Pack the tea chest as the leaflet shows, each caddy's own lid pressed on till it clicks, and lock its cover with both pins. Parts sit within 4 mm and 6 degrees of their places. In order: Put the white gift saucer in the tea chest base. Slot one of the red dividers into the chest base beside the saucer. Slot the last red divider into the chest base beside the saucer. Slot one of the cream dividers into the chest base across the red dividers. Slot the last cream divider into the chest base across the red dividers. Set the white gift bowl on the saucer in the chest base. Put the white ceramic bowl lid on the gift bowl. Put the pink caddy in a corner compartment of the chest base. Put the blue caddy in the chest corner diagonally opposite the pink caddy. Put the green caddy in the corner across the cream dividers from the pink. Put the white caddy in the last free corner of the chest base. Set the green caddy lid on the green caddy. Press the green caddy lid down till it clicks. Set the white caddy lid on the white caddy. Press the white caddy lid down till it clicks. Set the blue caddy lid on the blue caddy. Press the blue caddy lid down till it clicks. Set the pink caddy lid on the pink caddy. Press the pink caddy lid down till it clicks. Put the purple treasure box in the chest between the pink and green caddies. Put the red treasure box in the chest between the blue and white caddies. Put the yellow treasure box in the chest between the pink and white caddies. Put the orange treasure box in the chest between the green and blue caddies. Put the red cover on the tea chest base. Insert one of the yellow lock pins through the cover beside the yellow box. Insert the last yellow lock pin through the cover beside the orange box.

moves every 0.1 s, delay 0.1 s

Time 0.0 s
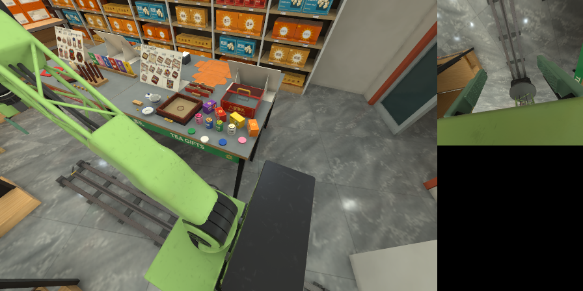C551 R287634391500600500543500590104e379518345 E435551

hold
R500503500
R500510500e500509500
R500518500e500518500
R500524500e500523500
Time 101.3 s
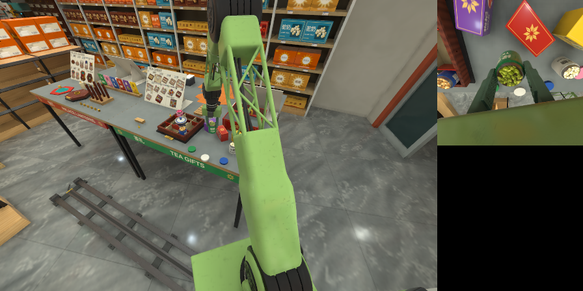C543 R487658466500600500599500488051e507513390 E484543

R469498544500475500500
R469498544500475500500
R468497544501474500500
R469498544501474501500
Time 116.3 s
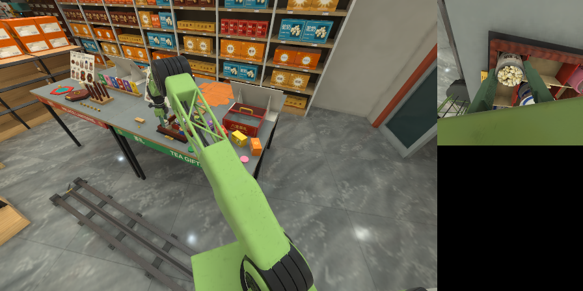C543 R404673488500600500508500600051e458555401 E484543

R500502500
R500502499
hold
R500501500
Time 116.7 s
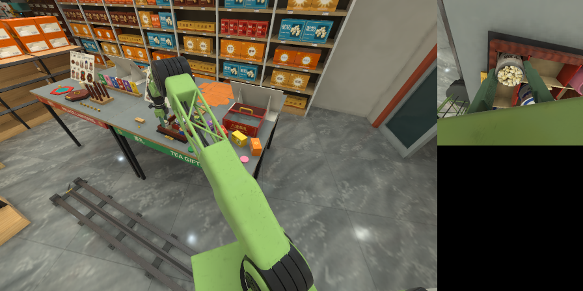C543 R404674488500600500508500600051e458555402 E484543

hold
hold
R500501500500500500511
hold
hold
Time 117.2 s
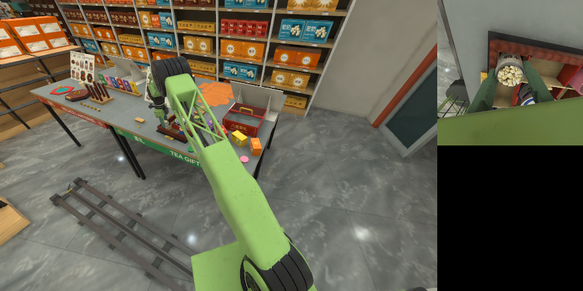C543 R404674488500600500508500600054e458556402 E484543

hold
hold
hold
R500492500
R500482500
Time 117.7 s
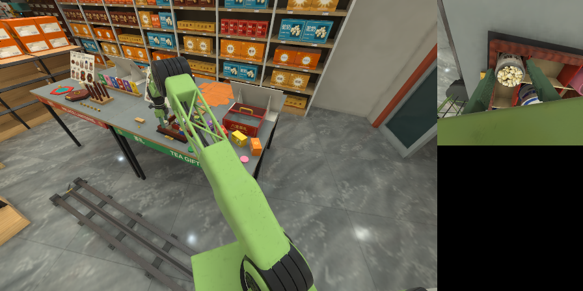C543 R404673488500600500508500600062e458555401 E484543

R501467500
R504460497500500500503
R516468485
R528483473
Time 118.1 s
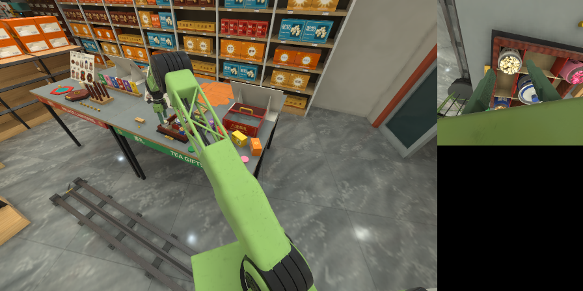C543 R406660487500600501508499600065e462545397 E484543

R535494466
R536498464499500500500
R537500464
R537500465
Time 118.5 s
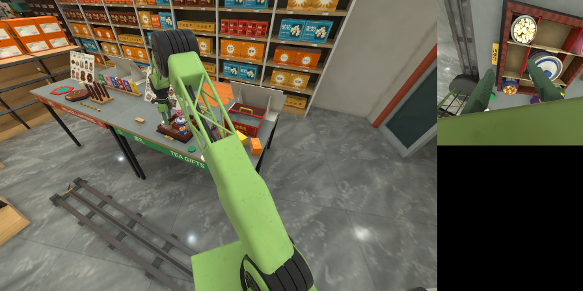C543 R420658472500600500508500600065e471529389 E484543

R537499464
R537499464
R537500465
R537500465
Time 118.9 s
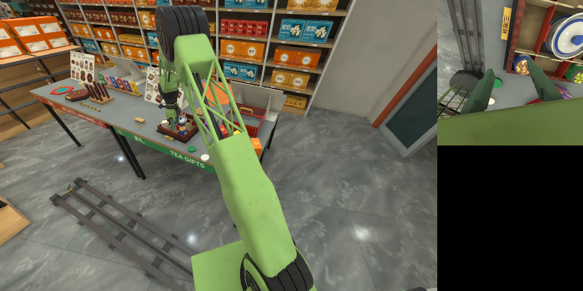C543 R438658455500600500508500600065e479516381 E484543

R536503465
R535508465
R531521470
R525531476
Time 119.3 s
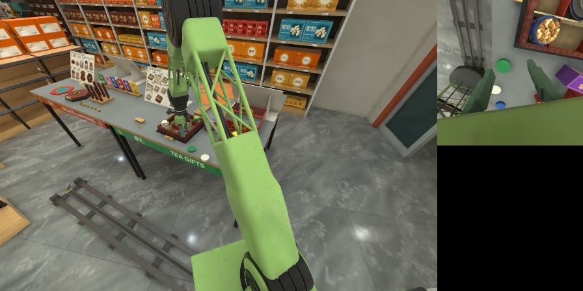C543 R451661443500600500508500600065e486509377 E484543

R516537485
R508535492
R502527497
R500517499
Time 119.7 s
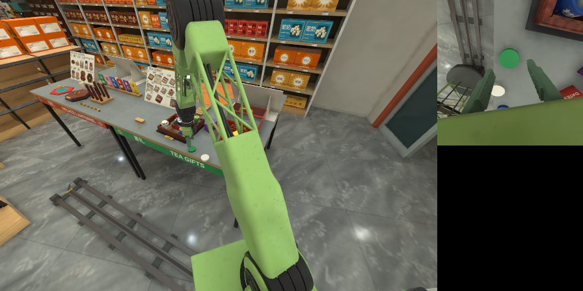C543 R457675437500600500508500600065e485515382 E484543

R500507499
hold
hold
hold
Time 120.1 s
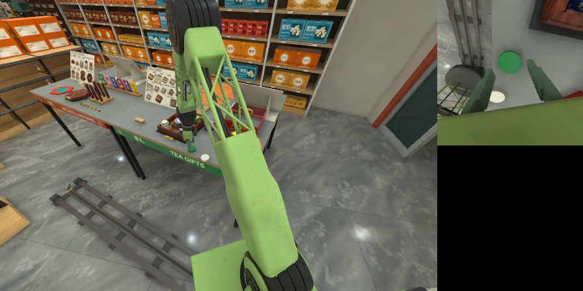C543 R457678436500600500508500600065e484516384 E484543

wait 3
R500506501
R500512501
R500516500
R500515500
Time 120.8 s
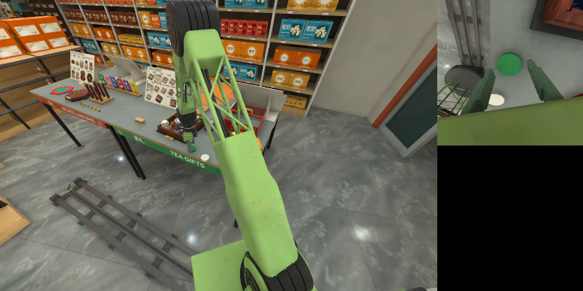C543 R457682437500600500508500600065e483518386 E484543

R499512500
R499509500
R500504500
hold
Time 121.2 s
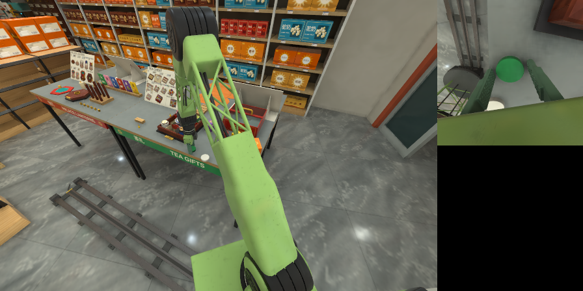C543 R457686437500600500508500600065e482521388 E484543

R500500500
R500500500500500500480
R500500500
hold
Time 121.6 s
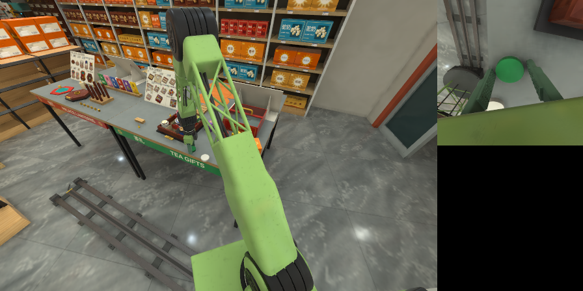C543 R457687437500600500508500600054e482521388 E484543

hold
hold
hold
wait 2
R500492500
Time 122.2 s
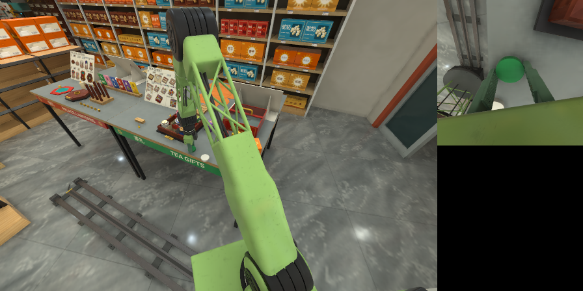C543 R457686437500600500508500600051e482521388 E484543

R500482500
R500467501
R500460507
R501465522
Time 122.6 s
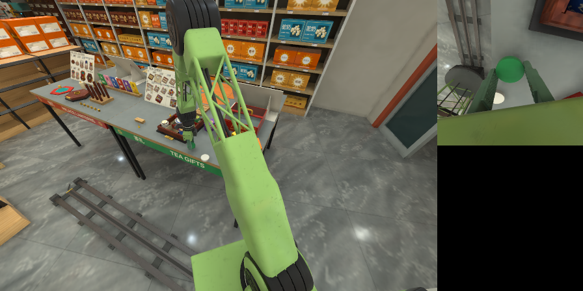C543 R457672439500600500508500600051e485514382 E484543

R502479539500500500500
R503491549
R503494551
R502496552
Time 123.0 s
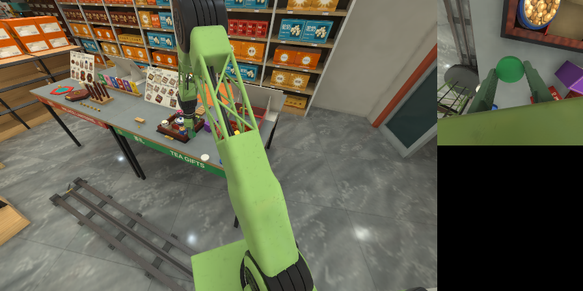C543 R458668456500600499508501600051e489517387 E484543

R502497552
R502496551
R502496552
R502497552
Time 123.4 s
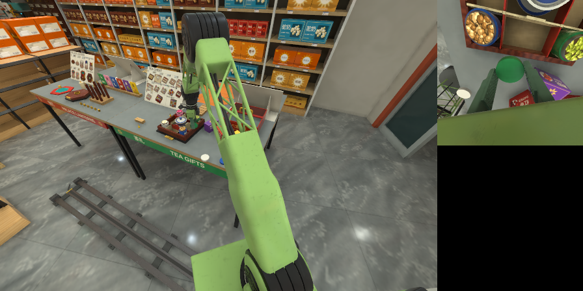C543 R459666479500600499508501600051e491527398 E484543

R502497551
R502496547
R502497540
R501498528
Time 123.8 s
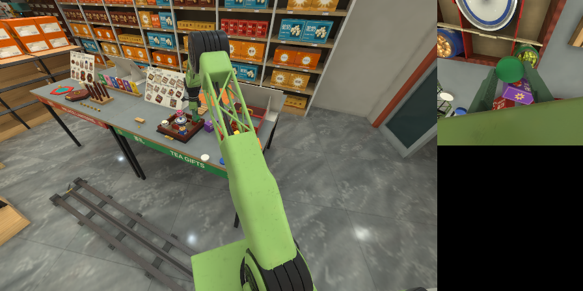C543 R460664498500600499508501600051e492539407 E484543

R500499517
R500499508
hold
hold
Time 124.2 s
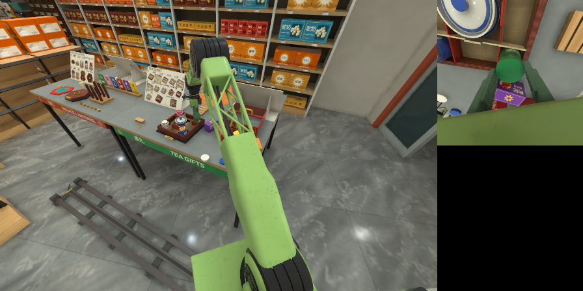C543 R460664503500600500508500600051e492542409 E484543

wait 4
R500501500
R500503500501500500500
R500505500
R499505500
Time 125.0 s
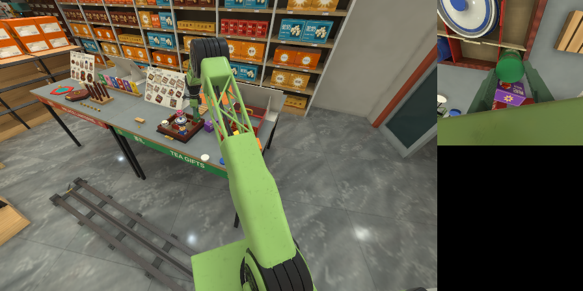C543 R460665503500600501508499600051e492542409 E484543

R499505500
R500504500
R500503500
R500503500
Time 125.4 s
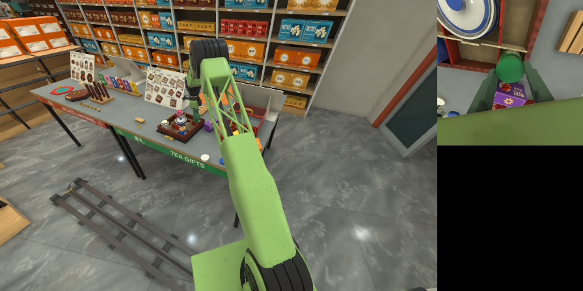C543 R460667503500600501508499600051e492543410 E484543

R500503500
R500503500
R500503500
R500503500
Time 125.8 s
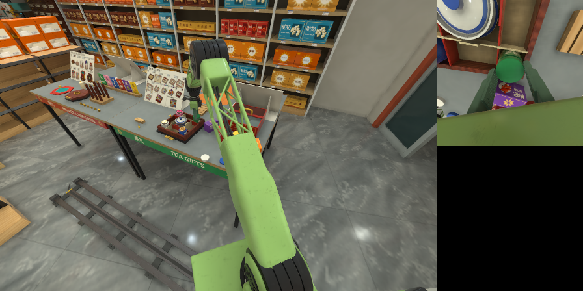C543 R460668503500600501508499600051e492544410 E484543

R500502500
R500502500
hold
R500501500
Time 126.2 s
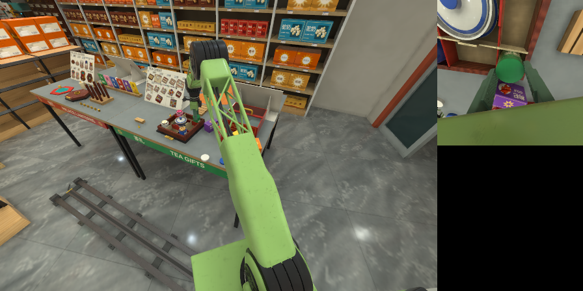C543 R460669503500600501508499600051e492544410 E484543

hold
hold
R500500500500500500510
R500500500500500500507
hold
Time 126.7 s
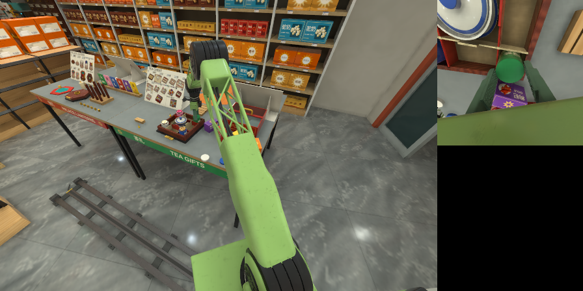C543 R460669503500600501508499600060e492544410 E484543

hold
R500498500
R500494500
R500492500
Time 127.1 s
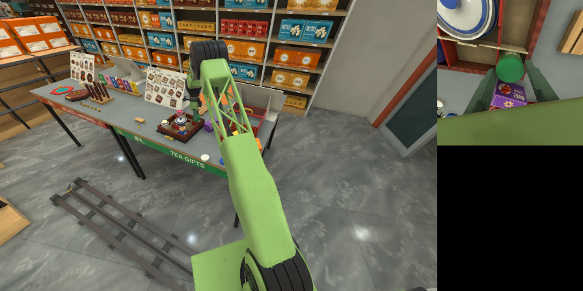C543 R460668503500600501508499600058e492543410 E484543

R500492500
R500495500500500500472
hold
hold
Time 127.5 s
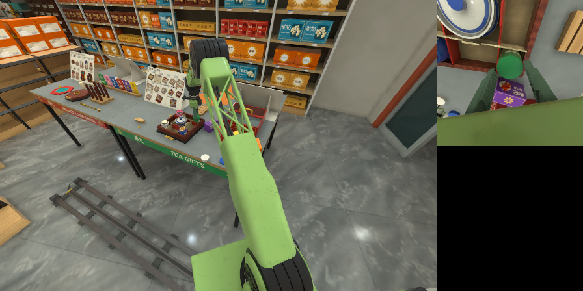C543 R460666503500600501508499600044e492542409 E484543

R500501501
R500503501
R500506500
R500507500
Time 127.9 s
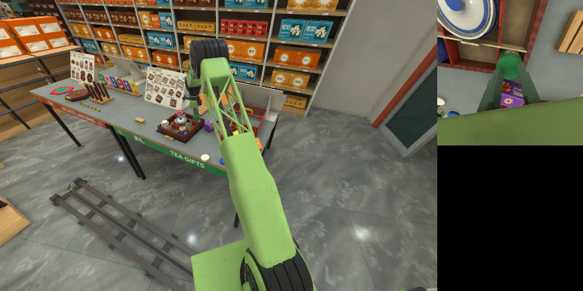C543 R460667503500600501508499600030e492543410 E484543

R500507500
R500507500
R500509500
R501510500
hold
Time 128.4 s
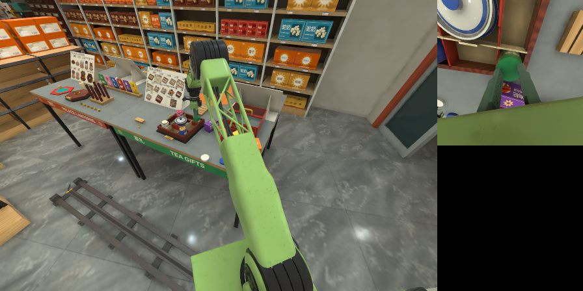C543 R459668504500600501508499600030e492544411 E484543

R500509500
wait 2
R500500500
R501491498500500500534
R503482487
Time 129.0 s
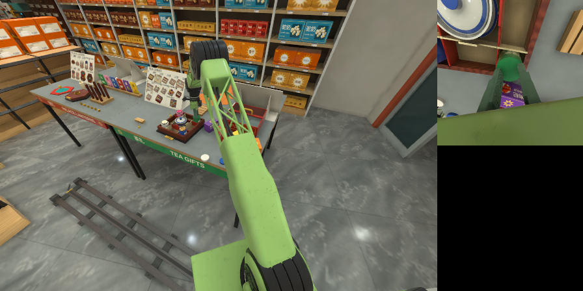C543 R460668503500600500508500600030e492543410 E484543

R506479474
R509491460
R511505452
R512511448499500500500
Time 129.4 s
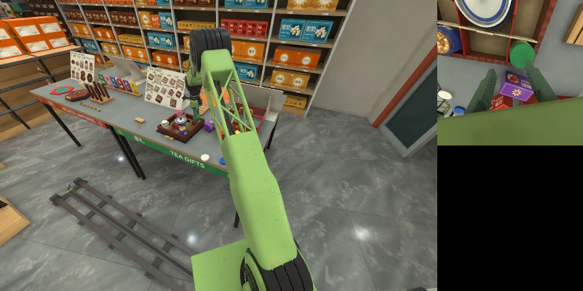C543 R463663488500600501508499600064e494530401 E484543

R512511448
R512511448
R512511447
R513511447
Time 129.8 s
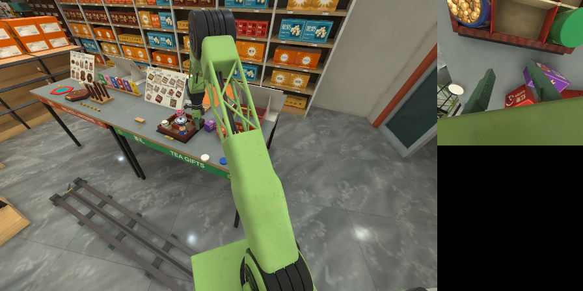C543 R468668468500600501508499600064e496519392 E484543

R513511448
R512511448
R512511448
R512511448
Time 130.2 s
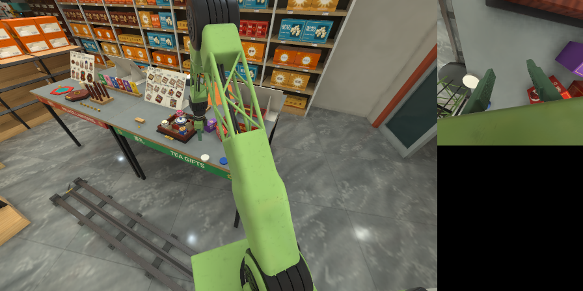C543 R473673446500600501508499600064e496512385 E484543

R512511448
R511511452
R510509458
R507506470
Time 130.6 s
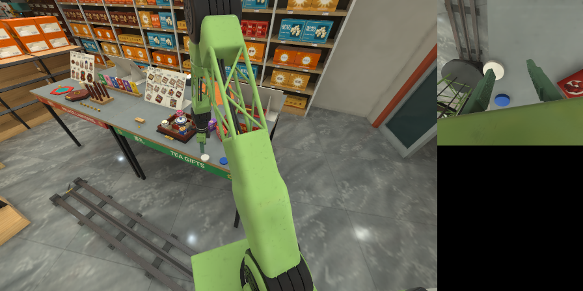C543 R478677425500600501508499600064e496508380 E484543

R504504482
R502502492
hold
hold
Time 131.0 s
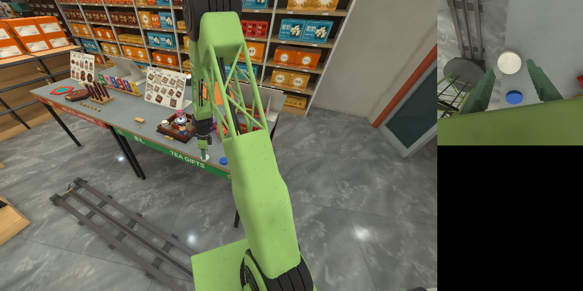C543 R480678418500600500508500600064e496507379 E484543

R500500500
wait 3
R500506500
R500511499
R500515500
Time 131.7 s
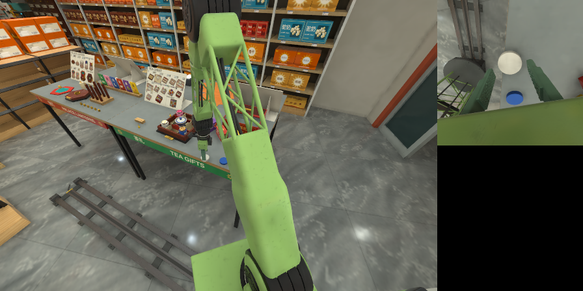C543 R480681418500600500508500600064e495509381 E484543

R500515500
R500513500
R500509500
R500504500
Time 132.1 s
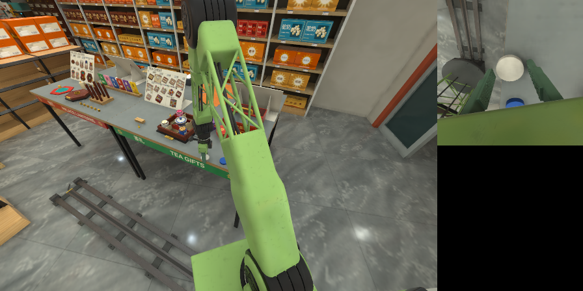C543 R480686418500600500508500600064e494513385 E484543

hold
hold
R500500500499500500481
hold
hold
